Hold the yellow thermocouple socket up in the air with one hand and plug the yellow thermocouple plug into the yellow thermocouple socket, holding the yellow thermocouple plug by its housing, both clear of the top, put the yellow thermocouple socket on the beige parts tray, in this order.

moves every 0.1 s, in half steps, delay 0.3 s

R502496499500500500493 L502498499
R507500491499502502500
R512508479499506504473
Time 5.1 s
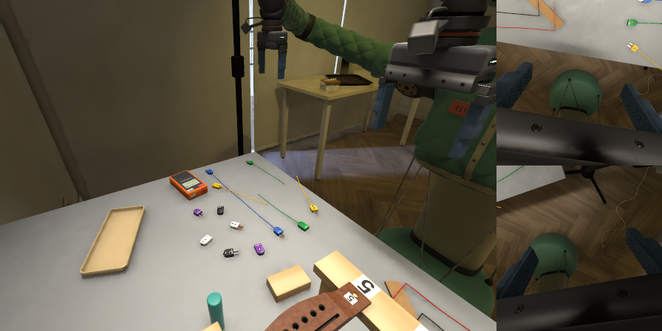C530 R517540468500600500454500589110e568505582 L561540335500600500454500589110e662503262

R523520457498510508500
R533532434494516513481e480478469
R533540418494522515500e473468457
R526546408493526517493e462460442
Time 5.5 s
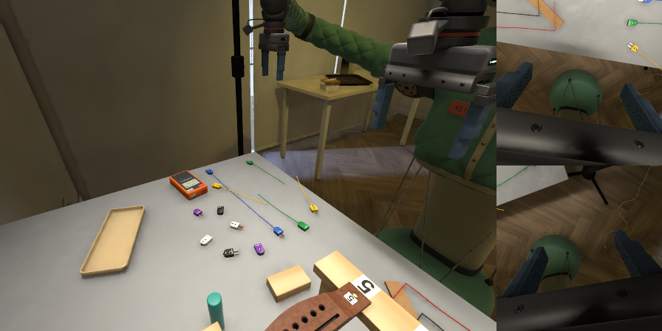C530 R520542463497600499458499591083e567504581 L561540335500600500454500589110e662503262

R504548404493530519500e455456425
R479544405495532519500e448454411
R458544405497532518500e443454393
R443544407497532518497e443458384
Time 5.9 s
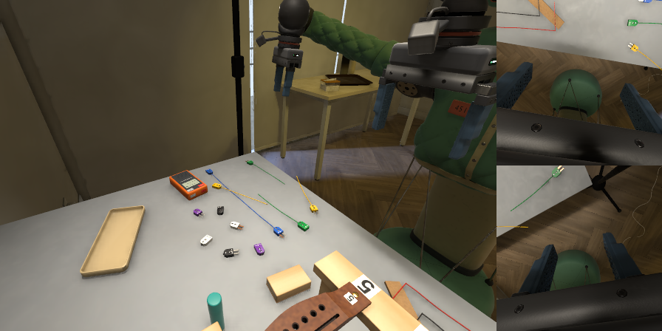C530 R524553444484599497476499597058e560495570 L561540335500600500454500589110e662503262

R437542407497534518500e444466376
R434540409499534518500e444472366
R434540409501534519500e446478358 L504496501
R435542407501536519496e449488349
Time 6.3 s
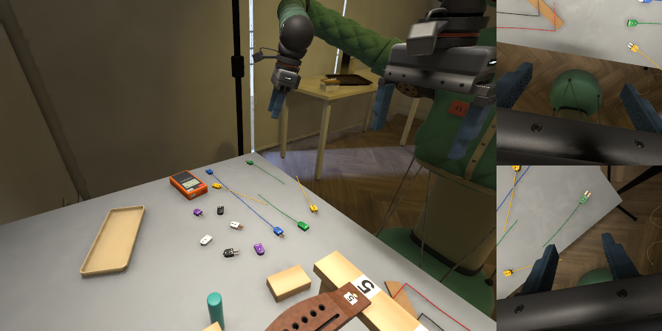C530 R513563424471596501501500600055e550486546 L561541335500600500454500589110e662503262

R436540411503534518500e457496351
R436542411505534518496e460506345
R440542425503530518500e455540371
R445548443504524514495e455564400 L504496501
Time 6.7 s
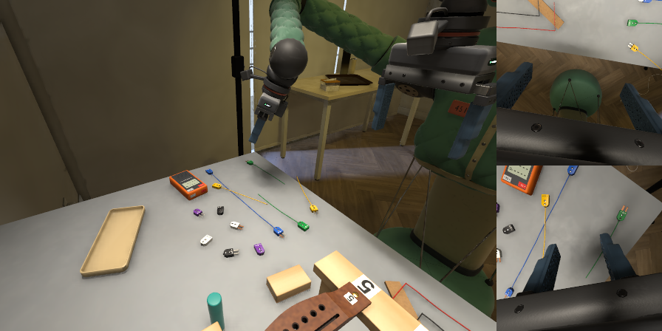C530 R498573404461591511527499596051e541482516 L561541335500600500454500589110e662503262

R452550472502516509500
R462548494500508506500
R474540505
R485526508e482542491
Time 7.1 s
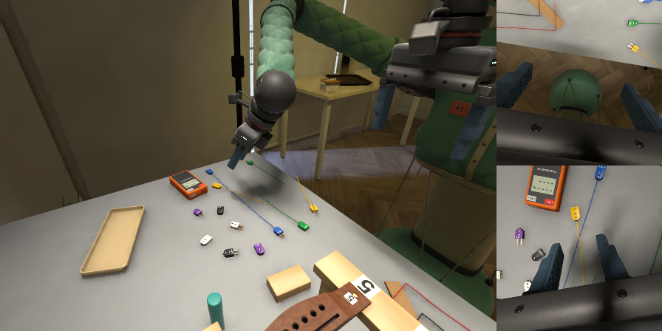C530 R487584391456587522544499590042e534490496 L561541335500600500454500589110e662503262

R492512506e485538496
R496504505
hold
R502496501
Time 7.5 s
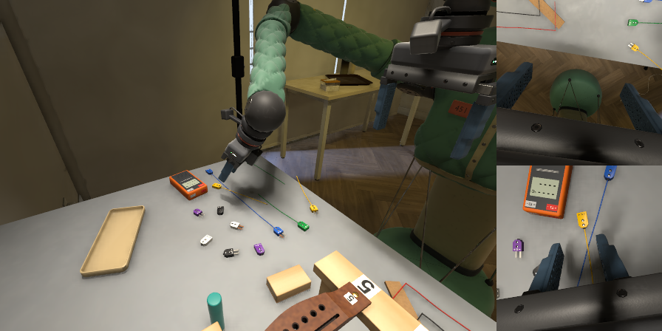C530 R483590392455587522545500589042e531495495 L561540335500600500454500589110e663503262

hold
L502498501
hold
R501494502
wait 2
L501496502
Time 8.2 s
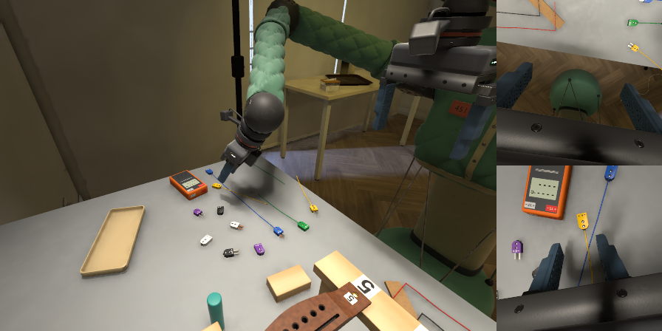C530 R482591392455586522545500589042e531496496 L561540335500600500454500589110e662503262

hold
R501498502500500500490
R495506509
R487518515500502500484
R478530521500504500500
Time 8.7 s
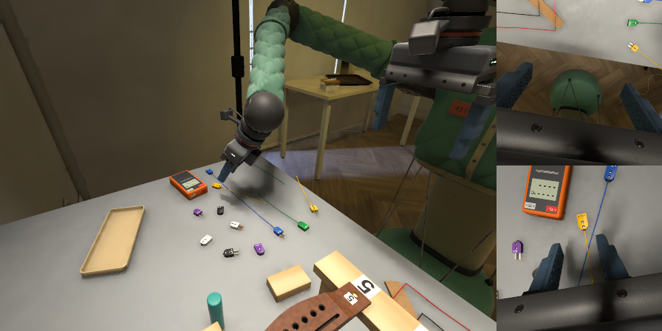C530 R482590392455587522545500589042e531496496 L561540335500600500454500589110e662503262

R475534524500504500500
R478534521
R485526515e486544498
R492518508500500500500e485548500
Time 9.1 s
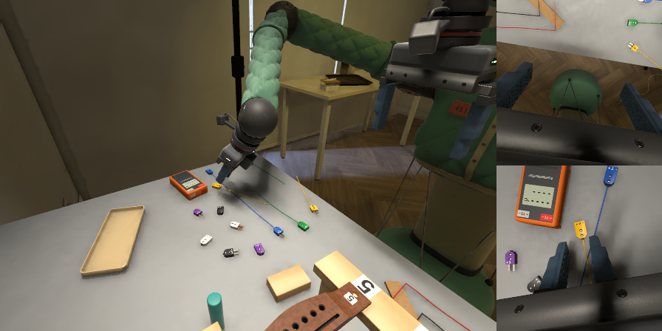C530 R478596396456587523547500588026e530500497 L561540335500600500454500589110e662503262

R494514507500500500497e486544498
R495506505
R497504503500500500497
R500500500
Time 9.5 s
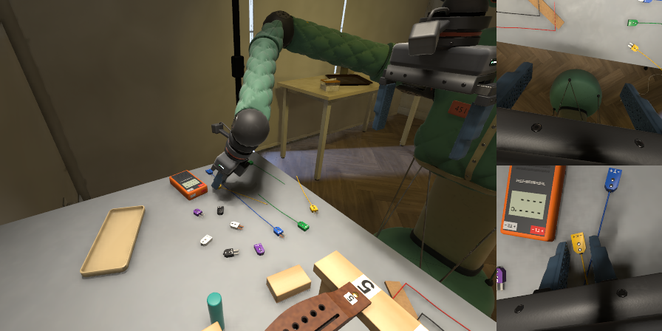C530 R475602398456587524547500588026e528506500 L561540335500600500454500589110e662503262

hold
R502496501500500500477
hold
hold
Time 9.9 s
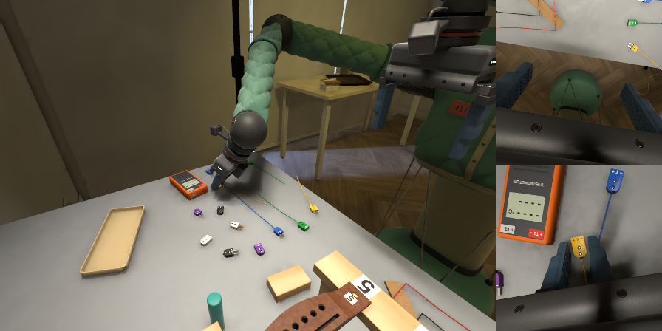C530 R474603398456587524547500588023e527507500 L561540335500600500454500589110e662503262

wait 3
R502486501 L497506512499492504497
R502472501500502500500 L489516524496484505488
R504454501500506500500 L480532540493470509500
R506442500500510500500 L472544556490458514490
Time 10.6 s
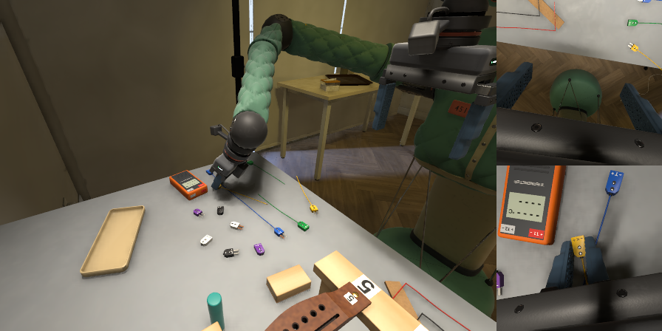C530 R474602398456587524547499588016e528507500 L561541335500600500453500588110e662503262

R511442497500524500500 L464554569487450515500e433492539
R516450494500538500500 L462560575485446515489e419486552
R522460488500552500500 L462564577484442514500e407486563
R527468487500560500500 L462562577482442514490e400488574
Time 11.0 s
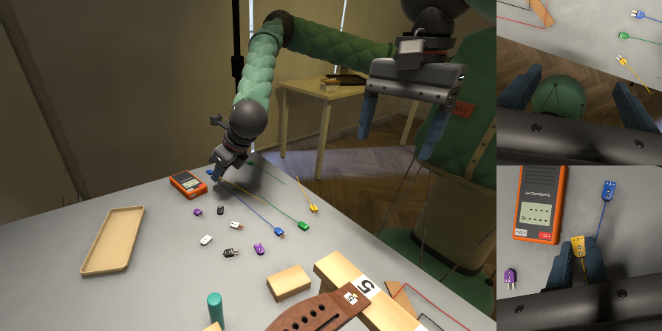C530 R475593398458587526552500585016e529503499 L555549345493600493432501574088e652501268

R530472483502562501500 L464562575480442511500e395494585
R530470483502564501500 L466560576479442509489e392498596
R532470484500564500500 L469560574479442507500e395506601
R532470482500564500500 L472560571480444505492e398516604
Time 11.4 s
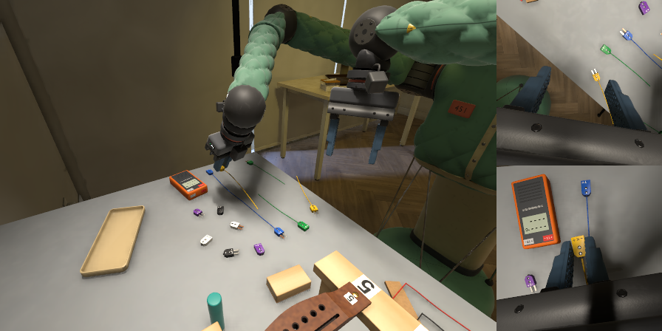C530 R480585395471587540582500558016e529500489 L546564361491597476408501538067e632497283

R531470480500564500500 L479562552483454501500e418528585
R531470478500562500500 L487562532487466501494
R533470478502562501500e499512460 L495556505494480500500
R534470476500564500500e499510466 L501550488498490501500
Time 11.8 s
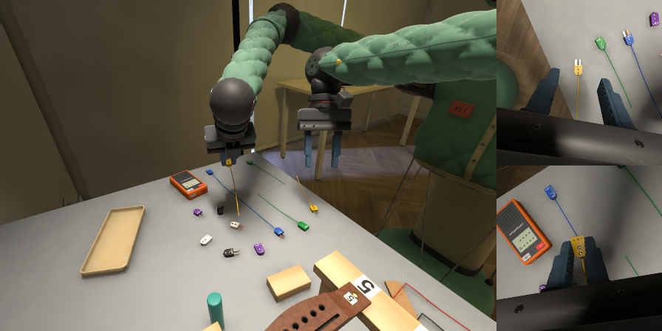C530 R486579391494587549599500513016e529500480 L539577377502591459400500496048e612498304

R532470474500564500500e498512470 L505536483
R530470475500564500500e498514479 L505522489
R529470477500562500500e496512484
R527472477500562500500e497510489 L502500501500500500497
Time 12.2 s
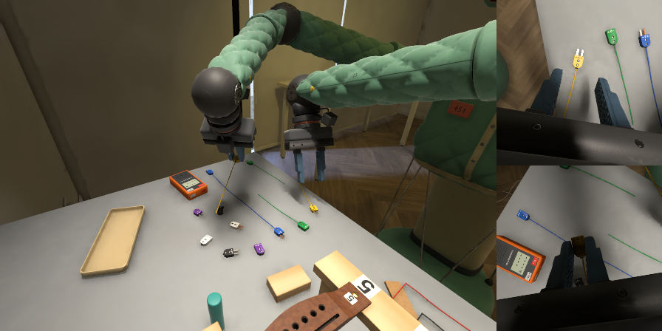C530 R493573387517587547594500465016e530500476 L538590377508589455402500482042e608503306

R525474476501558498500e498510493 L502496501500500500497
R523476477501552498500e498510493
R518482482500538500500 L502496499500500500497
R513488489500524500500 L502498499500500500497
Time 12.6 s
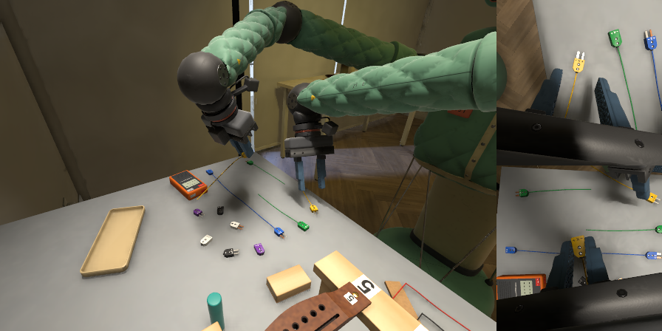C530 R498568381537587534567500426016e530499478 L538592377508589455402500483042e607504306

R508492494500512500500
hold
hold
hold
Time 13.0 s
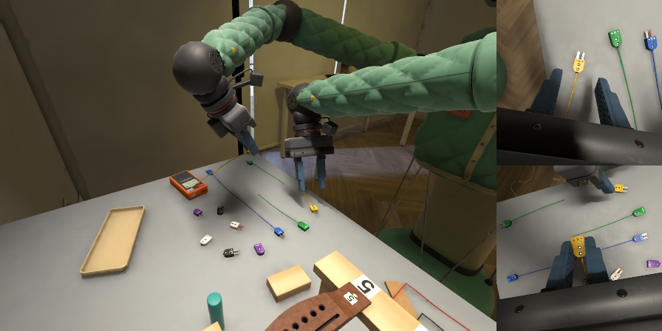C530 R501565378545586524547500412016e530498479 L538592377508589455402500483039e608504306

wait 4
R504498499 L504494499
hold
hold
hold
L503506497500502500495
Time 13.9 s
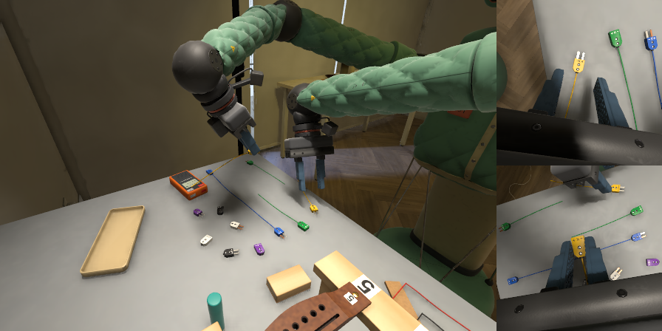C530 R501565378545586524546500411016e530498479 L538592377508589455402500483039e608504306

L504516493500502500490
L505522489
L506524485500500500497
L506526485
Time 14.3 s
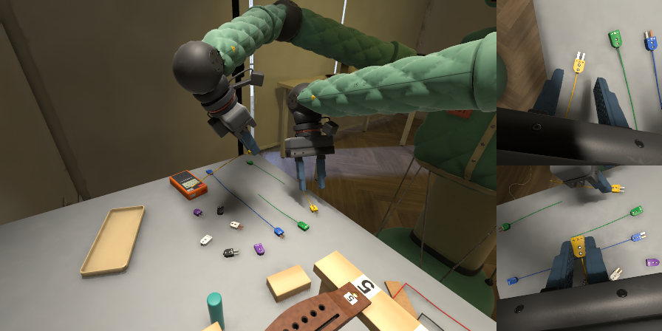C530 R501565378545586524546500411016e530498479 L538593376508589455401500484038e608505305

L506526485
L503520488
L503514490
L504508495
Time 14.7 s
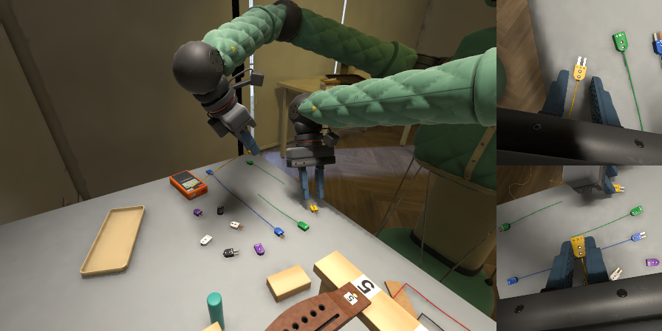C530 R501565378545586524546500411016e530498479 L539599373508589455401500484027e608508303

L505504497
hold
L502500499
L502498499500500500473e495506505
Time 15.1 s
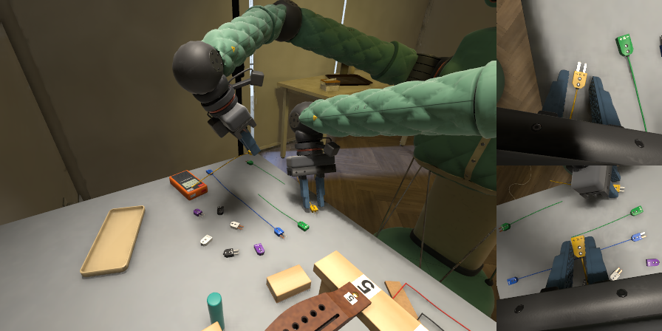C530 R501565378545586524546500411016e530498480 L539602372508589455401500484027e608510302

hold
hold
hold
hold
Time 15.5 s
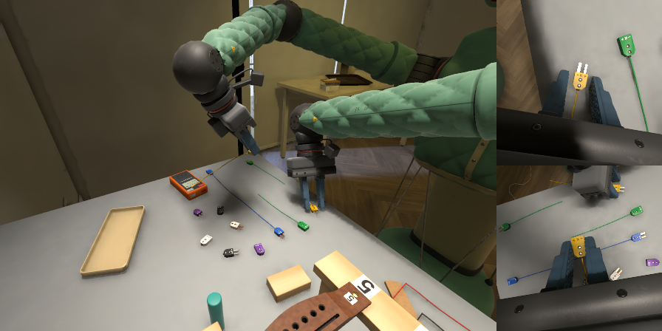C530 R501565378545586524546500411016e530498479 L539603371508589455401500484021e608509303

hold
L502486499
L502474501
L499456502499504502500
L497442503499510502500
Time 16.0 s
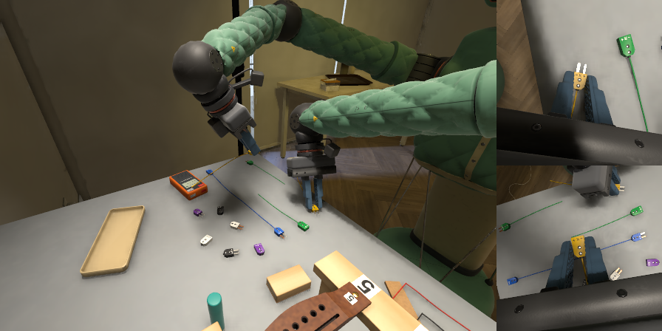C530 R501565378545586524546500411016e530498479 L539602371508589455401500484015e608509302

L492434508500522500500e507472504
L486440513500534500500e504474507
L476444520500548500500e505478505
L473450523500556500500e503486505
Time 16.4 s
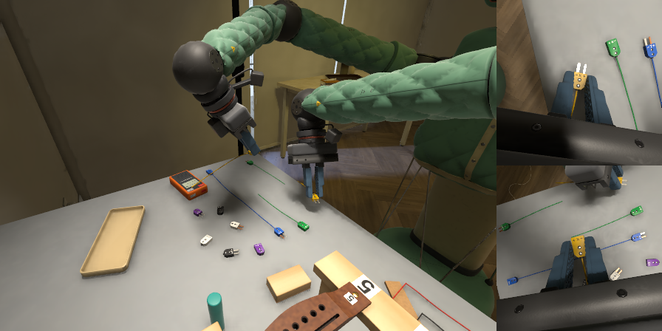C530 R501565378545586524546500411016e530498480 L538591372503589455400500492015e611503303

L470454525500560500500e504490501
L472456527500560500500e505494497
R506496500 L471454529500562500500e506496493
R510496503 L472454527499562502500e507502490
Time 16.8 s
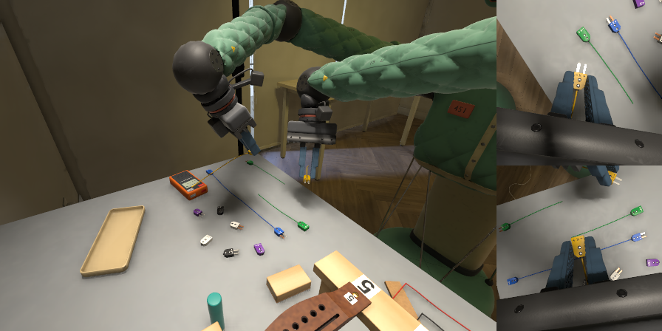C530 R501565378545586524546500411016e530498479 L532580377486589457405500532015e613497304

R515496506 L472454527501560502500e510502486
R521498508500502500500 L473458528502558501500e508506488
R521496508 L474464520500548500500
R520496510 L472472511500538500500
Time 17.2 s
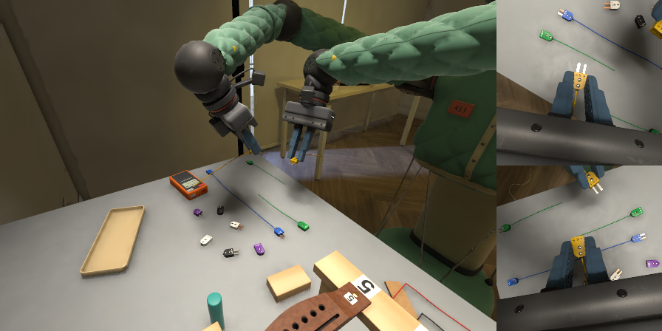C530 R503565379545586524546500411016e530497481 L525571383468589468430500571015e615494302

R517496507 L473482501500524500500
R510496503 L475490493499510502500
R506496500 L481494493501504502500
L491496493
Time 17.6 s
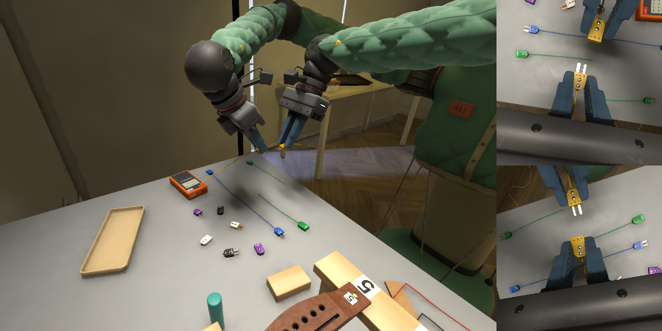C530 R507565381545586523546500411016e531497484 L518566386460589478453501588015e617495300

L497496495500500500500
hold
hold
hold
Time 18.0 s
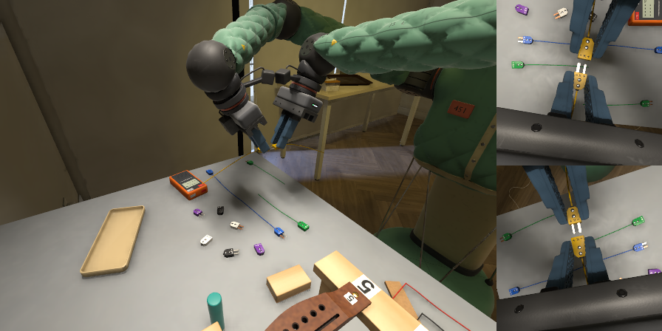C530 R507565381545586523546500411016e531496484 L515565385459589479455500589015e616496299

hold
L504494501502500499500
L502492501
hold
L501496498
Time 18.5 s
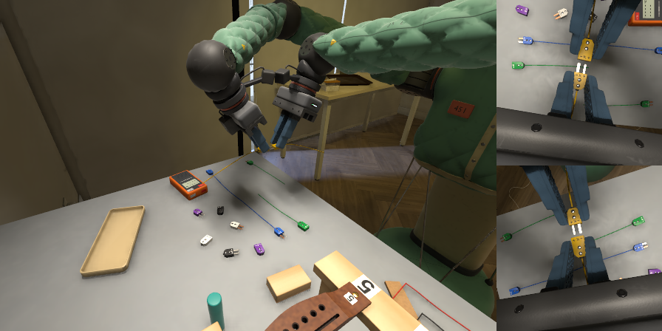C530 R507565381545586523546500411016e531497484 L515565385460589480455500589015e616496300

hold
hold
hold
L501498498501502498500
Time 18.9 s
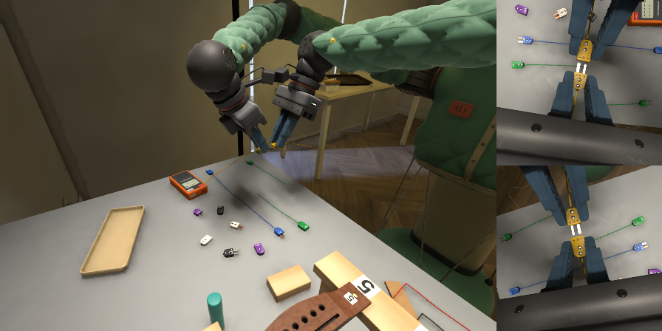C530 R507565381545586523546500411016e531497484 L515565385460589480455500589015e616496299

hold
L501498498
L499496498
L497496497499500502500
L495498496
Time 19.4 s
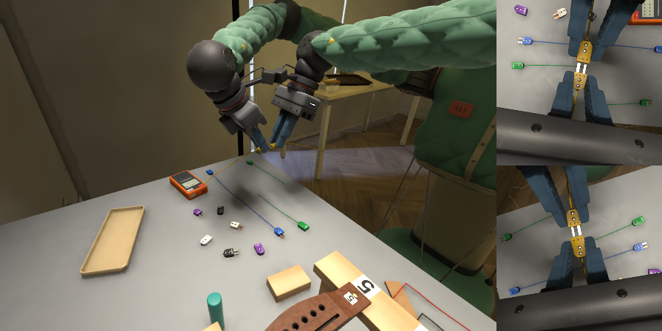C530 R507565381545586523546500411016e531497484 L514565385461590480455500589015e616496299

L495498495
L493498494
R506496500500500500500 L493496494499500502500
L493498494499500504500e492506506
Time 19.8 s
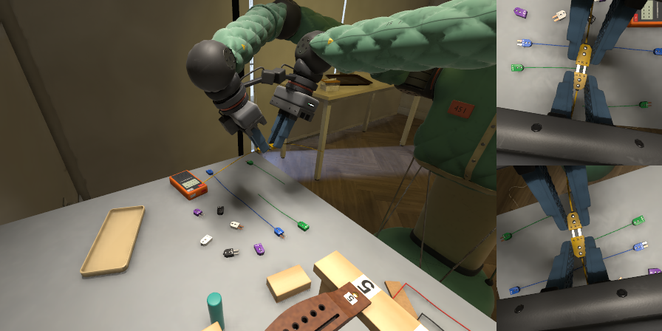C530 R507565381545586523546500411016e531496484 L513565384460590480455500590015e616497299

L493498494
L491498493499500504500
R508498502 L490498493
L490498493499500504500
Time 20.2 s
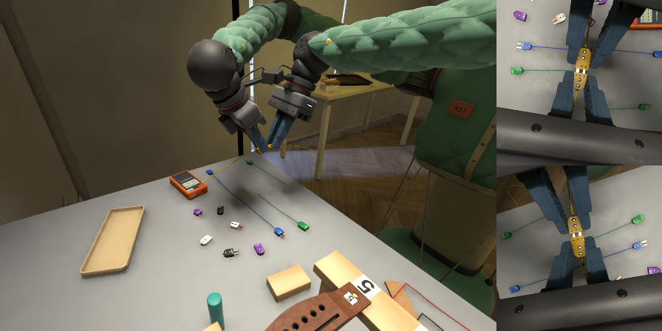C530 R506565381544587522546500411016e531496485 L512565384460589480455500590015e616496300

L493498494
hold
L501496496499498502500
L504496499500498500500
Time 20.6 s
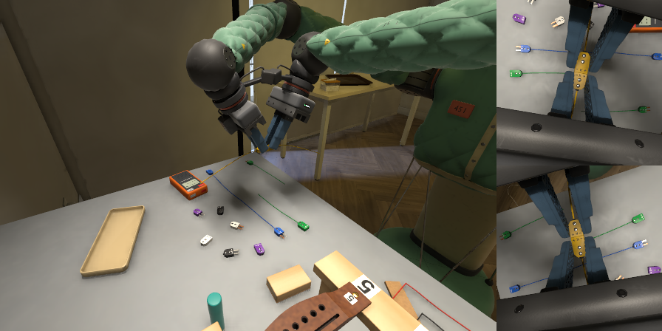C530 R506565381544587522545500411016e531496485 L511565383459589480456500590015e616496300

L506498500501500498500
L508498502
L508496502
L506496502
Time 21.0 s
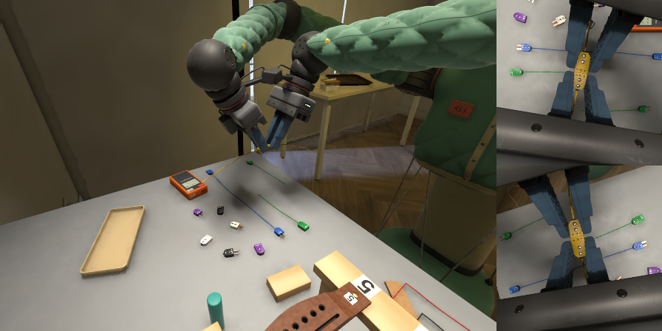C530 R507565381544587523546500411016e531496485 L512565383460590480455500589015e616496300

hold
hold
L504496499502500501519
hold
hold
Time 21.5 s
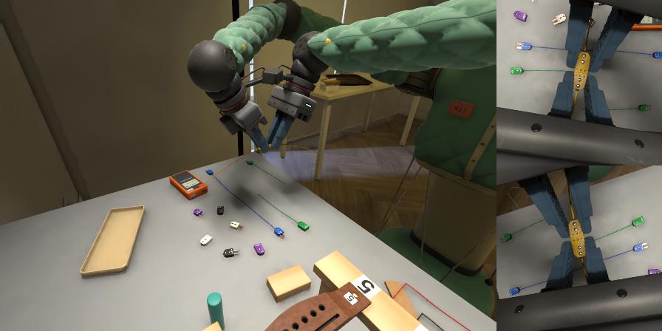C530 R507565381545586523546500411016e531496485 L512565383460589480455500589015e616496300

hold
hold
hold
L504494501
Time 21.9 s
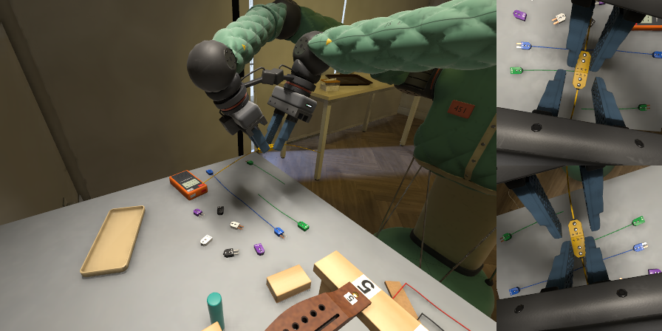C530 R507565381545586523546500411016e531496485 L512565383460590481455499589034e616496299

L508488502
R498496493500504500500 L513476504
R488496484500508500500 L517464507
R473496470500518500500 L526454511e505482505
R455498452499530502500 L539446515
R439498437499538502500 L548440520
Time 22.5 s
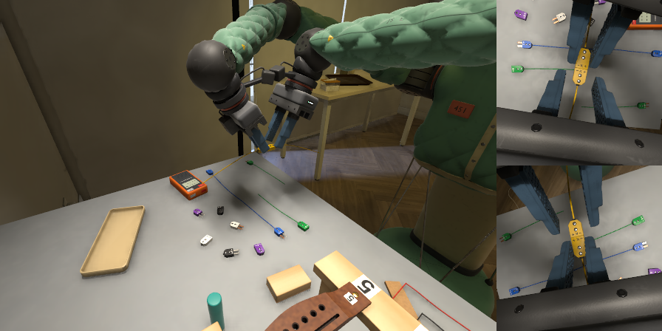C530 R506565380545586522544500410016e530497483 L514561384460590481455499589034e617494299

R425498427500544500500e498540404 L552444523
R422498424500548500500 L545456519
R418498423499552502500 L535466516
R418498435499554502500 L520480510
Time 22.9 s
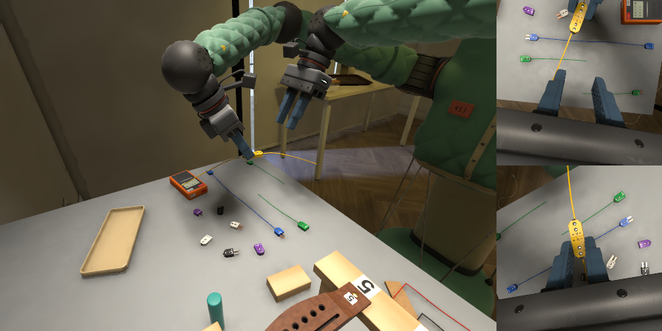C530 R495565369549586511522500402016e530501471 L522550388460589481455499589034e621487299

R422502453499556502500 L511492505
R423504472499558502500
R425504487499560502500
R428502496499558502500
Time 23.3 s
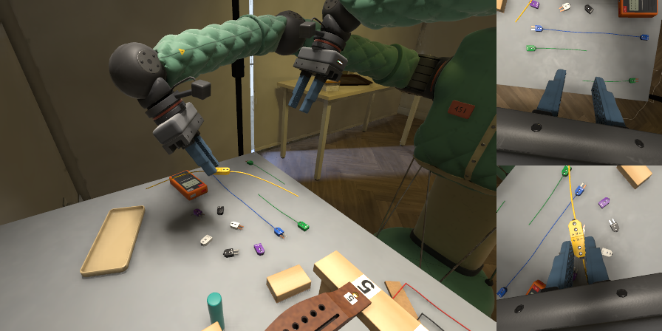C530 R477565354550586492483500401016e531509456 L528545391460590481455499589034e623484300

R425504502499560502500
R427506500499560502500
R427508500499558502500
R433516502499554502500
